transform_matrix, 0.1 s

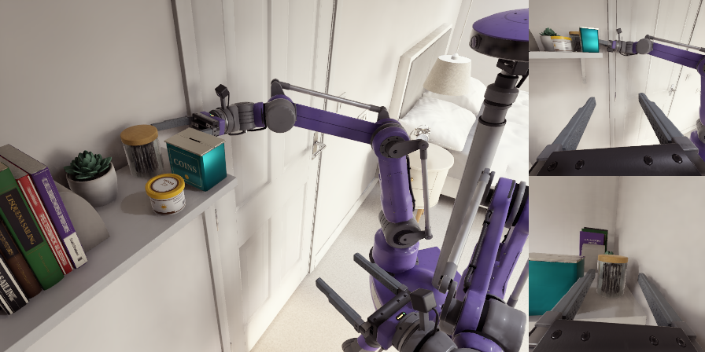R 658 -134 1472, 80 58 15, 59 -81 0, 80. L 355 206 1333, 38 -92 -7, -92 -38 11, 80. Camera 563 591 1829, -14 -81 -56, -98 18 -1
right matrix: -0.122 0.589 0.799 0.658 -0.092 -0.808 0.582 -0.134 0.988 -0.002 0.153 1.472; gripper: 0.080
left matrix: 0.128 -0.916 0.379 0.355 -0.021 -0.385 -0.923 0.206 0.992 0.110 -0.068 1.333; gripper: 0.080

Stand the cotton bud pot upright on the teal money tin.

right matrix: -0.133 0.582 0.802 0.655 -0.097 -0.813 0.574 -0.137 0.986 -0.001 0.165 1.473
